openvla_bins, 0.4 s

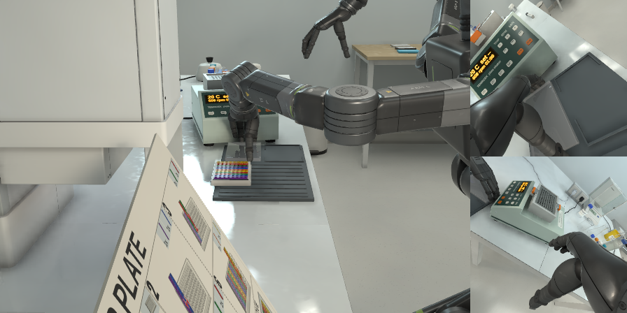R 268 -300 1618, 1 95 31, -100 0 5, 96, tips 15 -12 123, 21 106 124, 4 106 125, -13 107 122, -28 104 102. L 39 -14 1382, 2 95 31, -6 31 -95, 96, tips 15 27 115, 21 -119 117, 4 -118 120, -13 -117 116, -28 -110 98. Base. Camera 1280, -1 -95 -31

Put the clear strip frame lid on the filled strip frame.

128 128 128 128 128 128 255 128 128 128 128 128 128 128 128 128 128 128 128 128 128 128 128 125 127 128 128 128 255 128 121 132 128 134 131 128 129 127 128 130 129 128 130 130 128 128 128
